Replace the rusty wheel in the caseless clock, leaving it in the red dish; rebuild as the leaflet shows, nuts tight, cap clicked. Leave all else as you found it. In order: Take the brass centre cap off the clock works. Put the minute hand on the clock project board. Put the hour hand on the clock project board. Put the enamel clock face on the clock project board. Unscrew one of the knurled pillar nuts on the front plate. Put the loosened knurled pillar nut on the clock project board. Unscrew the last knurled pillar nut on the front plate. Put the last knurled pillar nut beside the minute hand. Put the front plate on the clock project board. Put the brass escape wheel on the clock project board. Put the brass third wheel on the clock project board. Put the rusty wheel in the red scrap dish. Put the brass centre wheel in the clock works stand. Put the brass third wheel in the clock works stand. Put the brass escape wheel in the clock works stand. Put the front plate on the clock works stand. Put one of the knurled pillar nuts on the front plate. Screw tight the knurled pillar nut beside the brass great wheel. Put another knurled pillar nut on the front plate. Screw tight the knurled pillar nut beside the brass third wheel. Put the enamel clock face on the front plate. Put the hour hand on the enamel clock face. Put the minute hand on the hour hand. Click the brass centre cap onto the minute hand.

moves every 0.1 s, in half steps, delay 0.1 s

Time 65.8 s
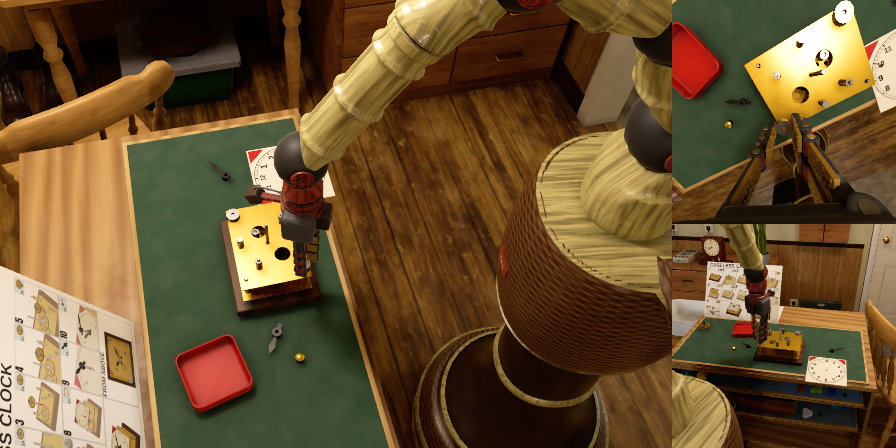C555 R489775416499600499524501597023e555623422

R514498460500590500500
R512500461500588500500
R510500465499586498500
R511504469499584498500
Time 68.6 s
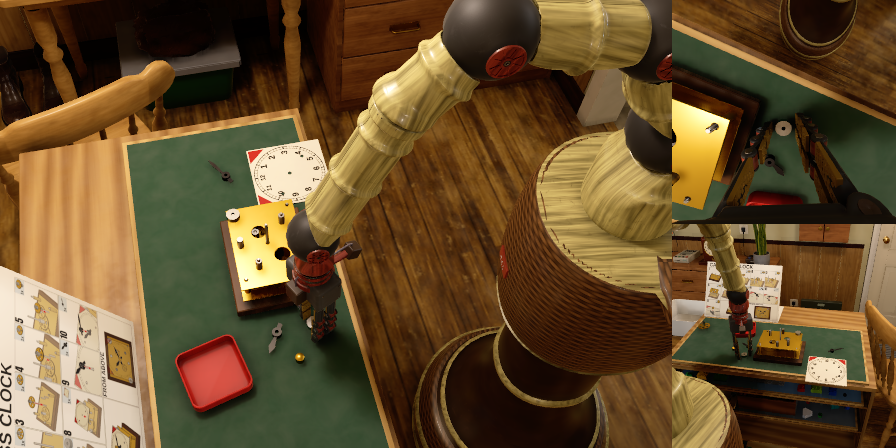C555 R493799398500600500563500422037e546638410

hold
R504474502500502500500
R502450503500510500500
R499432506500534500500
R498428508500558500500
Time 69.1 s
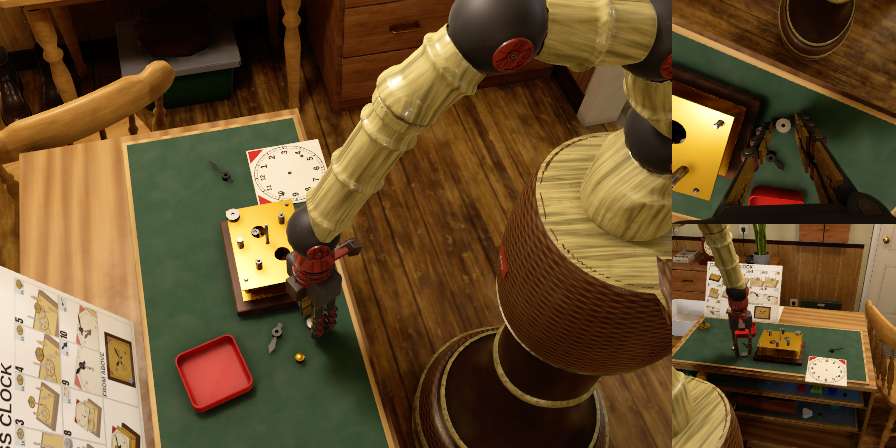C555 R493794398499600500561500421037e549634411

R493428512500576500500
R489432517500584500500
R482442527499588498500
R472452538499590498500
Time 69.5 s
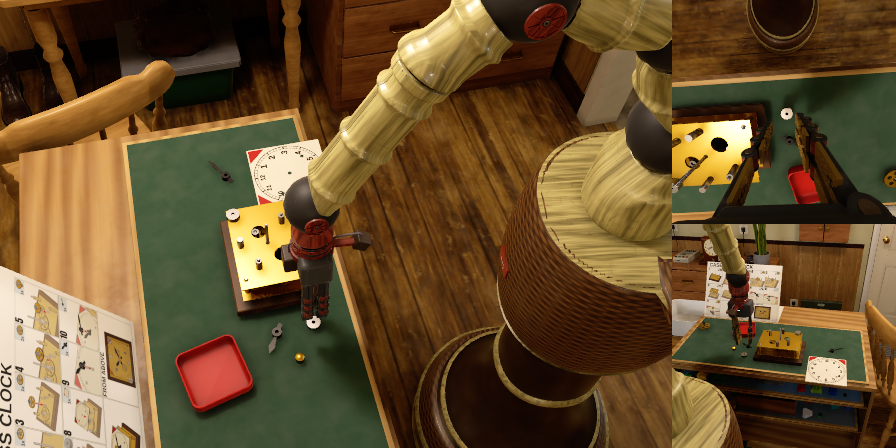C555 R492779401499600500514500401037e555625413

R467460544500590500500
R465464549500588500500
R464462548500588500500
R464462548500588500500
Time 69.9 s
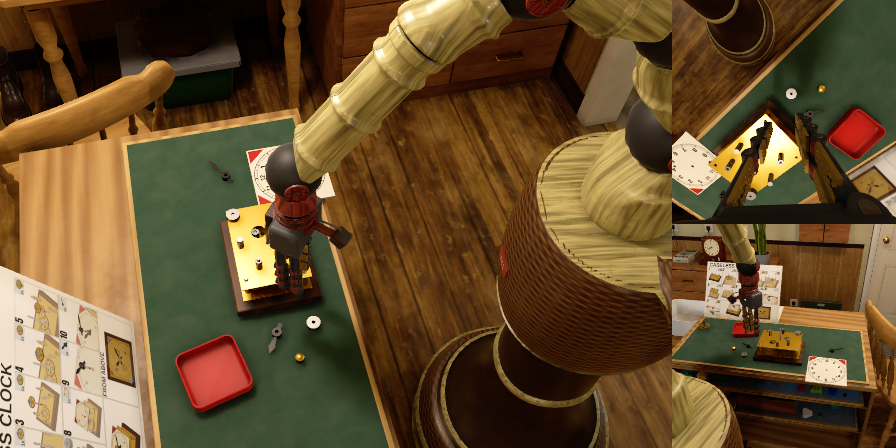C555 R485771409499600499450499413037e556622418

R464466548502590499500
R465470549500590500500
R462480551500588500500
R460488553500588500500
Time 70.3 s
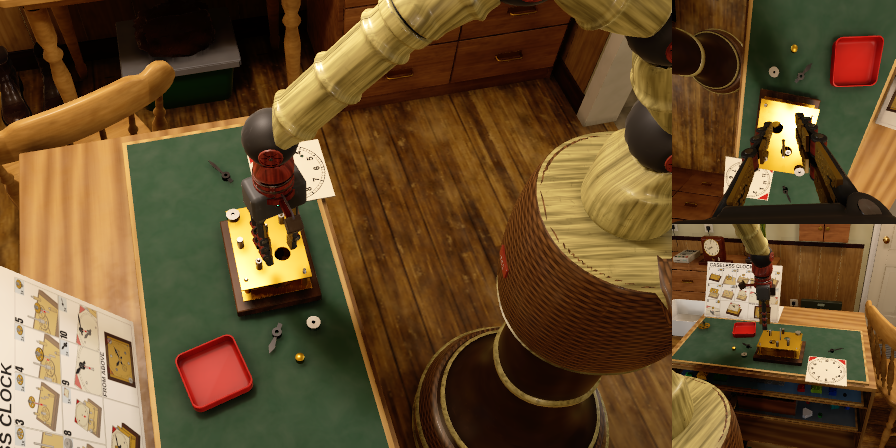C555 R477764419499600499408499462037e554622424

R459494554500588500500
R459496554500588500500
R460496555500588500500
R460498555501590502500
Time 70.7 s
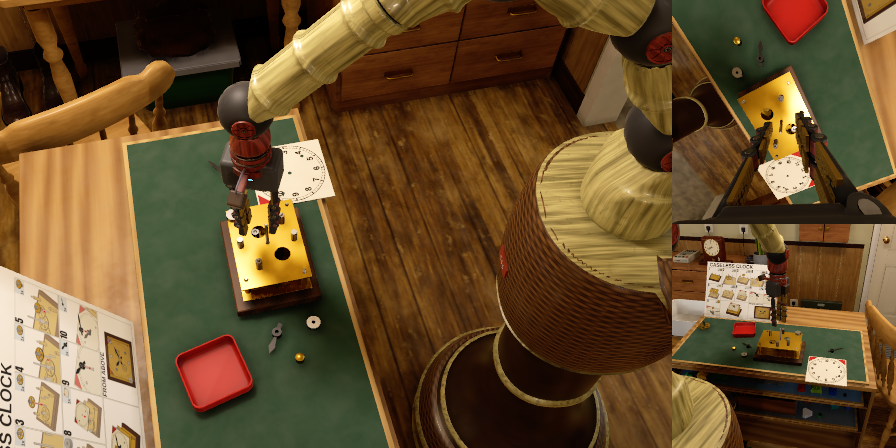C555 R467763430500600499403500526037e549625429

R464506550501590502500
R466514546501588502500
R469530540500588500500
R474542534500584500500
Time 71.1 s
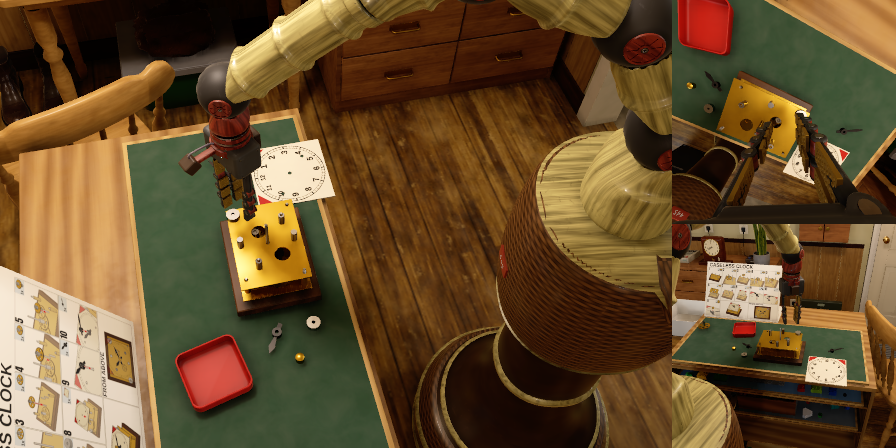C555 R459765441499600499439500580037e544631434

R482544524500564500500
R490534514501540502500
R497518507501520502500
hold
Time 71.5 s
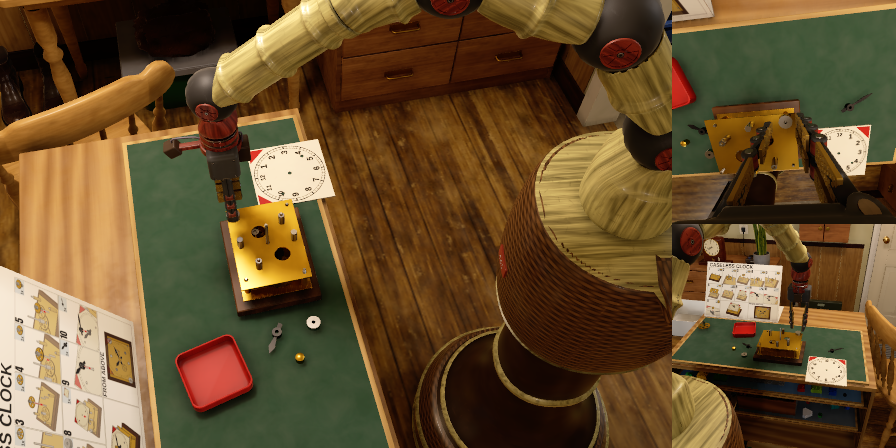C555 R454774446500600499483501599037e538639437

R504496499501500502500
hold
R503500501
R501514502
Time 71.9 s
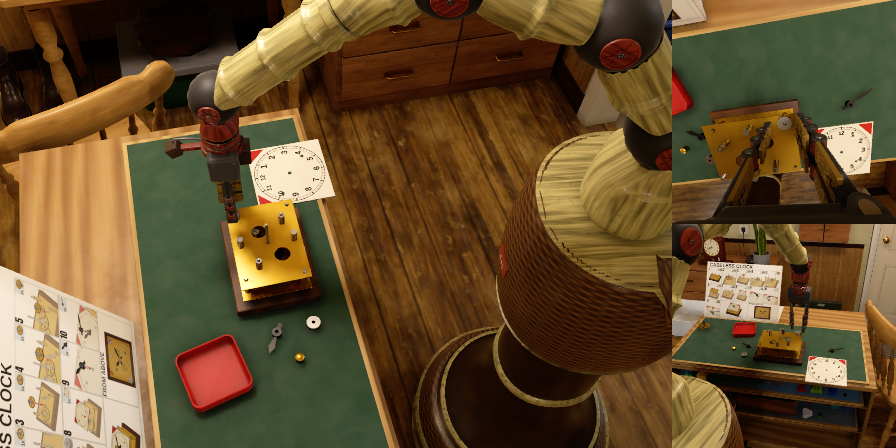C555 R454775446499600499486501599037e538639437

R504526502500500500479
R506526501
R504514502
R503504501
